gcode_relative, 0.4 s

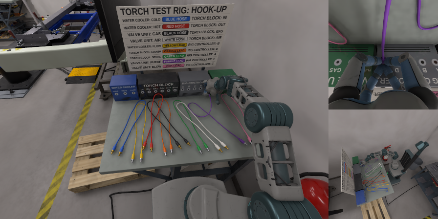R 706 -210 87, 70 0 -72, 51 71 49, 8, tips 0 -18 154, 17 0 154, 0 9 150, -8 0 150. Base. Head -6 49. Camera 17 155 690, 66 -7 -75, -10 -100 0

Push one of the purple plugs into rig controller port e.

G91 G1 X4.3 Y0.6 Z0.6 A0.0 B0.0 C0.0 S0.0
